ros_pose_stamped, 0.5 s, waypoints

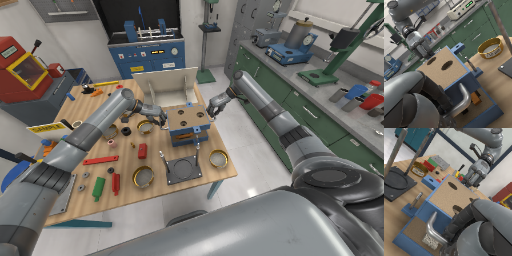R 585 -283 996, 2 16 -99, 6 99 16, 0, tips 16 42 123, 24 58 124, 6 57 123, -14 43 56. L 603 22 997, 0 -15 -99, 6 99 -15, 0, tips 16 -42 122, 25 -59 124, 6 -58 123, -14 -43 56. Base. Head -16 52. Camera 127 -22 1528, 59 -17 -79, -28 -96 0
right_pose: {position: {x: 0.5850, y: -0.2832, z: 0.9963}, orientation: {x: 0.031, y: 0.996, z: 0.079, w: 0.005}}
right_gripper: {position: 0.0000}
right_thumb: {thumb_x: 0.0165, thumb_y: 0.0422, thumb_z: 0.1225}
right_index: {index_x: 0.0245, index_y: 0.0577, index_z: 0.1238}
right_middle: {middle_x: 0.0056, middle_y: 0.0571, middle_z: 0.1235}
right_ring: {ring_x: -0.0136, ring_y: 0.0432, ring_z: 0.0563}
left_pose: {position: {x: 0.6034, y: 0.0219, z: 0.9971}, orientation: {x: -0.030, y: -0.997, z: 0.076, w: 0.000}}
left_gripper: {position: 0.0000}
left_thumb: {thumb_x: 0.0164, thumb_y: -0.0423, thumb_z: 0.1220}
left_index: {index_x: 0.0246, index_y: -0.0592, index_z: 0.1237}
left_middle: {middle_x: 0.0056, middle_y: -0.0582, middle_z: 0.1235}
left_ring: {ring_x: -0.0136, ring_y: -0.0430, ring_z: 0.0559}
base: {forward: 0.0000, left: 0.0000, turn_left: 0.000}
head: {pan: -0.279, tilt: 0.904}

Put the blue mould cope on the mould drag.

right_pose: {position: {x: 0.5815, y: -0.2832, z: 0.9695}, orientation: {x: 0.031, y: 0.996, z: 0.079, w: 0.007}}
right_gripper: {position: 0.0005}
right_thumb: {thumb_x: 0.0207, thumb_y: 0.0691, thumb_z: 0.1094}
right_index: {index_x: 0.0225, index_y: 0.0393, index_z: 0.1152}
right_middle: {middle_x: 0.0056, middle_y: 0.0425, middle_z: 0.1148}
right_ring: {ring_x: -0.0135, ring_y: 0.0432, ring_z: 0.0564}
left_pose: {position: {x: 0.5994, y: 0.0240, z: 0.9722}, orientation: {x: -0.029, y: -0.997, z: 0.077, w: -0.001}}
left_thumb: {thumb_x: 0.0214, thumb_y: -0.0693, thumb_z: 0.1080}
left_index: {index_x: 0.0237, index_y: -0.0430, index_z: 0.1167}
left_middle: {middle_x: 0.0056, middle_y: -0.0421, middle_z: 0.1145}
left_ring: {ring_x: -0.0135, ring_y: -0.0430, ring_z: 0.0559}
head: {pan: -0.278, tilt: 0.904}
